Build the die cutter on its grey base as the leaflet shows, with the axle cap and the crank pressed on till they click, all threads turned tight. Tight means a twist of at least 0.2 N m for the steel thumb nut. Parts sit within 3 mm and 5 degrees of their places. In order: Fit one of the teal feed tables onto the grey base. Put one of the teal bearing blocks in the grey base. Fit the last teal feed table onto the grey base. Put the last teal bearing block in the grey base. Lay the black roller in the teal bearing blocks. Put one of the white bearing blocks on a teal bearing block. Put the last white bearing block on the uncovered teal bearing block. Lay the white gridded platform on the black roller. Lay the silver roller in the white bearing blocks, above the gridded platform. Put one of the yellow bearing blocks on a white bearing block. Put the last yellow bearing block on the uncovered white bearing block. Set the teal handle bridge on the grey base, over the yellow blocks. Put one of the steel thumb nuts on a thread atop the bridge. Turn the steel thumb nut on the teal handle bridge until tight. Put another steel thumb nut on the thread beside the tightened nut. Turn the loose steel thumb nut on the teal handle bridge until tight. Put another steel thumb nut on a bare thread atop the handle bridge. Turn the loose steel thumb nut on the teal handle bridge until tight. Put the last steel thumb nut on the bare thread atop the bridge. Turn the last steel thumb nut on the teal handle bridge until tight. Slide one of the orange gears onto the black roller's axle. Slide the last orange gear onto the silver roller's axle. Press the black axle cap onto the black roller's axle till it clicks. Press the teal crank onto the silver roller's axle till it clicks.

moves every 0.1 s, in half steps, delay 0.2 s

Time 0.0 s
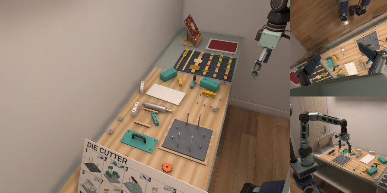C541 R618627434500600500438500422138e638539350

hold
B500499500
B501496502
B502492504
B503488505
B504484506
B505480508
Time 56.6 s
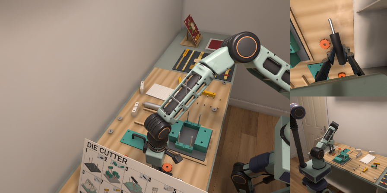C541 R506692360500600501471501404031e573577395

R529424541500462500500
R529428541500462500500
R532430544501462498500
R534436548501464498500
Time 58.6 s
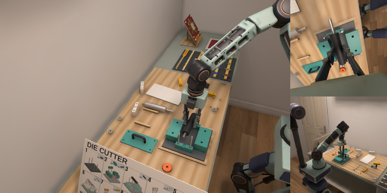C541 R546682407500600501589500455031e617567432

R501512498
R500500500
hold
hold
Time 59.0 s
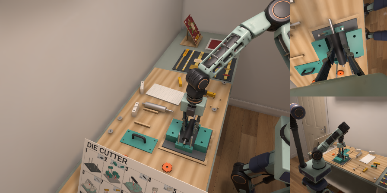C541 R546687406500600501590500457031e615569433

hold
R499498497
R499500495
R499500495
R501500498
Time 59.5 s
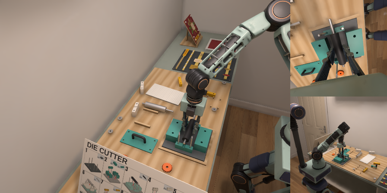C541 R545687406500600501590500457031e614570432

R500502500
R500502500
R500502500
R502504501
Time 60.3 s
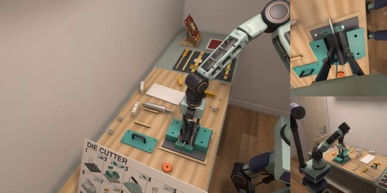C541 R545691406500600501590500457031e612572434

R500504500e497502501
hold
hold
R500502500500500500510
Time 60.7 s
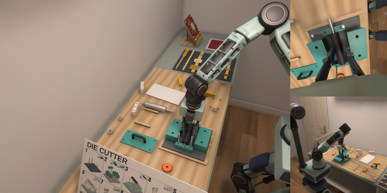C541 R545693406500600501590500457031e611573434

R500502500500500500509
hold
hold
R503484499
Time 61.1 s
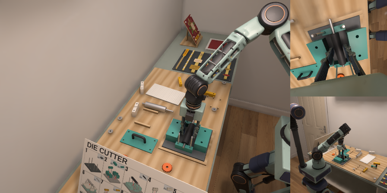C541 R545694406500600501590500457040e611574434

R501454498
R491436507501510503500
R476440521500524504500
R457460533499534506500
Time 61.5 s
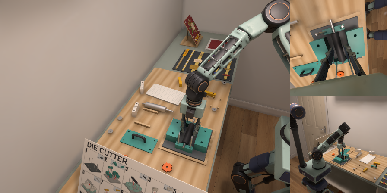C541 R545685406499600501589501454040e615569432

R444484544500538507500
R438502547500538507540e475518504
R435510548500538507540e470526508
R437510549500536507540e469524505
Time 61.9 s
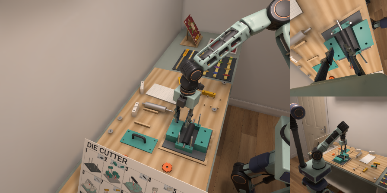C541 R533680415494600502573505432041e613569431

R437510549499536509540e470522503
R437510549499536509535e470524503
R436510550499538509500e468526502
R437510549498538511500e468528502
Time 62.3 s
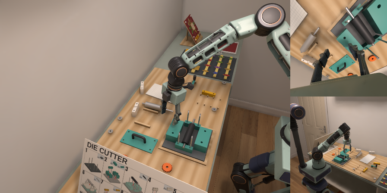C541 R520683426490599503551508415091e605575433

R436508546498536511500e469528501
R438506547498536511500e468530500
R437506549497536510500
R436504550497536510500
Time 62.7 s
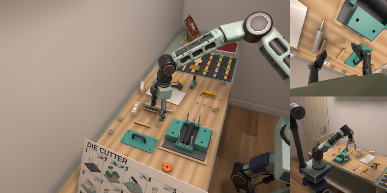C541 R506685436484599505525508403098e598582433

R437504549497536510500
R435502548496536511500
R435502548494536510500
R439500545494534510500
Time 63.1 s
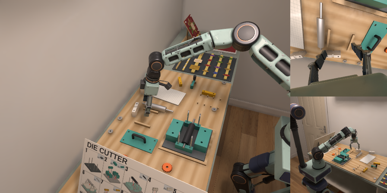C541 R492685447479598506497505400098e589591432

R447500538497530510500
R464498525499520506500
R484500511
R496500502
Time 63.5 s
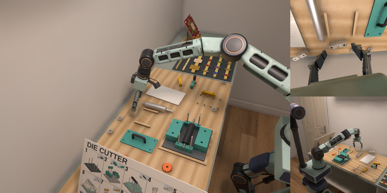C541 R481685455476597507475501403098e581600429

hold
hold
R500518500
R500538500e499522509
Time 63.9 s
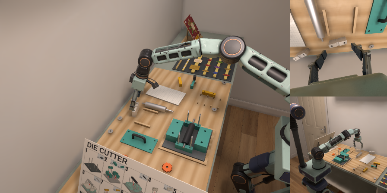C541 R481685455475597507475501403098e581600429

R500546500
R499542502
R500526500
R500514500
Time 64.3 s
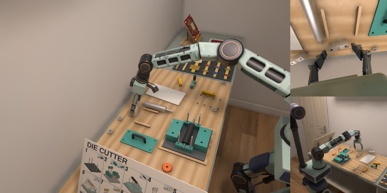C541 R480694456475597507475501403098e581605430

hold
hold
R501500498500500500460
R501500498500500500460
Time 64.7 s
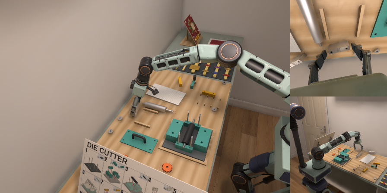C541 R480696456475597507475501403098e580606430

R500500500500500500460
R499500502500500500460
R500500500500500500490
R500500500500500500490
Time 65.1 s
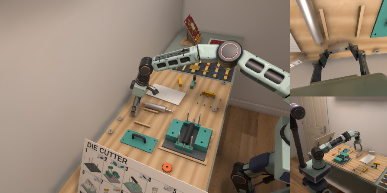C541 R481696456475597507475501403079e580606430

R500500500500500500490
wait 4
R508478495500490500500
R519454491501480498500
R537440485500472496500
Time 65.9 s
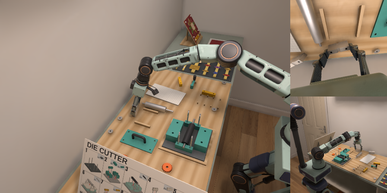C541 R481696455475597507476501403079e581604430

R551438477500466493500
R557440473500462493500
R561442471500462496500e558450520
R563446472499464497500
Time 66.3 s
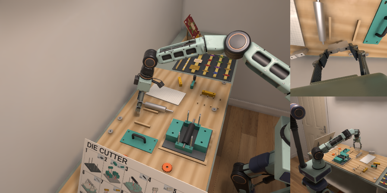C541 R489683451477597503498502400079e591592433

R563444472498462496500
R563444472498462496500
R564448470498464496500
R568452468498462496500
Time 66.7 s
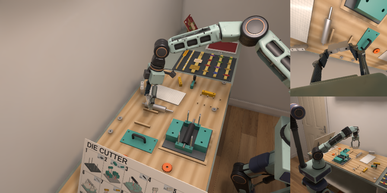C541 R503671445479598496527502404079e604582437

R570458467497462498500e561474510
R573468466497464498500e565478513
R578476467497462498500e567480509
R579484465497462501500e567484509
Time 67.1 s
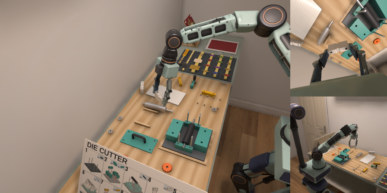C541 R517661438482598490552501415079e618575438

R580490463497462501500
R580496466496464500500
R579500465495464501500
R577500464495464501500e567504512
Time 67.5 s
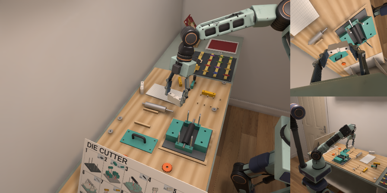C541 R535658430485598485574501433079e633571439

R573502466496466502500e561510510
R553514478496476502500
R529524487497486501500
R510524494
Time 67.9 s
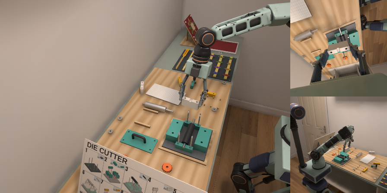C541 R551659423487597479589502454079e646572441

R503518499498498499500
hold
hold
hold
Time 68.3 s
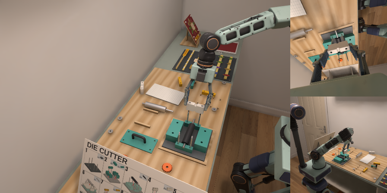C541 R553663422488597477590501457079e646574442

R499504502
R499506502
R497508501
R500508500
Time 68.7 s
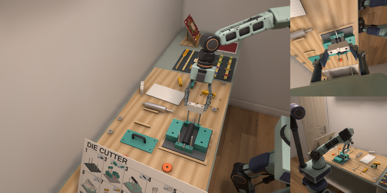C541 R553664422488597477590501457079e646574443

R500510500
R500512500
R500514500
R500516500
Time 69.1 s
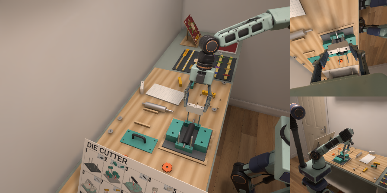C541 R553666422488597477590501457079e646575443

R500518500
R500518500
R500510500
R500502500
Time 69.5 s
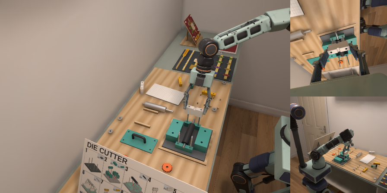C541 R553670422488597477591501457079e645576444

hold
hold
R500524500
R499546502
R499552502
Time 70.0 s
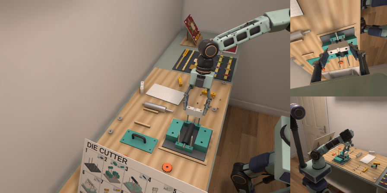C541 R553671422488597477590501457079e644577444

R499544502e490520513
R499534502e491518511
R500528500e491512507
R500520500e492508505
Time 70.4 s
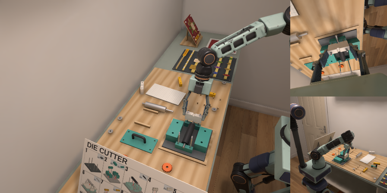C541 R553681422488597477590501457079e642581447

R500514500e495506504
R499508502e496504502
Re497504501
hold
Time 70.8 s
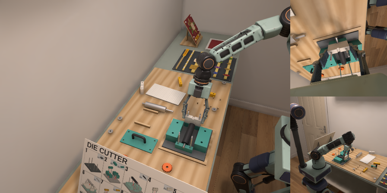C541 R553686422488597477590501457079e641582448

hold
R500502500500500500514
hold
hold
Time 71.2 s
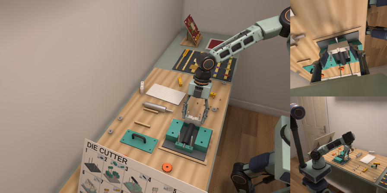C541 R553686422489597477591501458079e641583448

R500500500
R500494500
R500470500500502500500
R499440502502506501500
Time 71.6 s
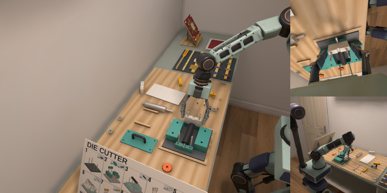C541 R553685422489597477591501458093e641582448

R495418509502516504500
R483416520502528508500e533458471
R463444548501532510500
R442480575499532509505
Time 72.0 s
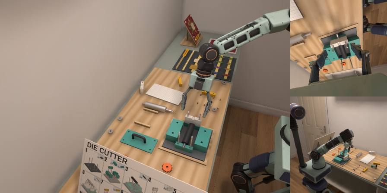C541 R551670425482596480584504447093e646574442

R429498588498532508500
R430502587498532511500
R431500585499532513500e472526516
R432500588499532513500e471532518
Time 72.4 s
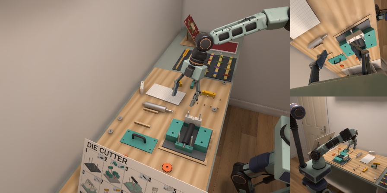C541 R538667442472595485569509428093e641576444

R431502589497532512500
R429500588496532514500
R429502588496532514500
R432508588495532513500
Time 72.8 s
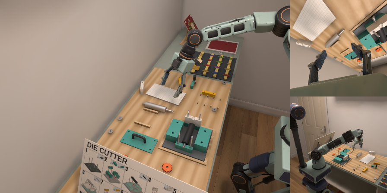C541 R523667461460591490549512414098e634583448

R433516586494532515500e458548517
R433524586494530515500e458558517
R435536582493530517500e454564515
R437546579493530517500e454566510
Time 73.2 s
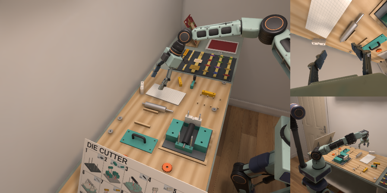C541 R509669480450587495527510404098e624594451

R438552577491530516500e449578507
R442554575490528517500e448578502
R448552565491524516500e447574495
R460540553495520513500
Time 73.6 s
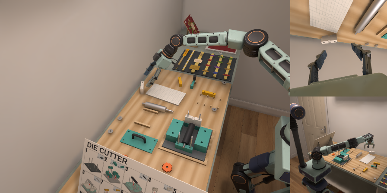C541 R496680497440580500505504400098e612611453

R477524528498512508500
R492510509
R499502502
hold
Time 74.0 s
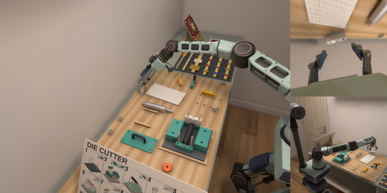C541 R490685504436576503496501400098e606619451

R500504500
R500520500
R500538500
R499546502
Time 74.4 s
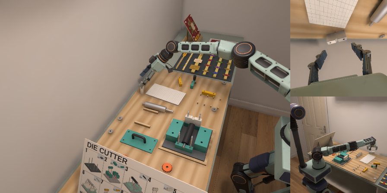C541 R490687504436576504496501400098e606620451

R499542502
R500528500
R500514500
R500504500
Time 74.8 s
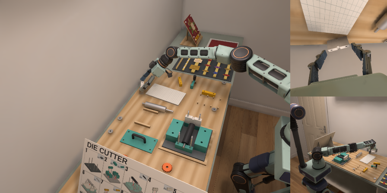C541 R490696504436576503496501400098e605625451

hold
R499500497501500498460
R500500500501500498460
R500500500500500500460
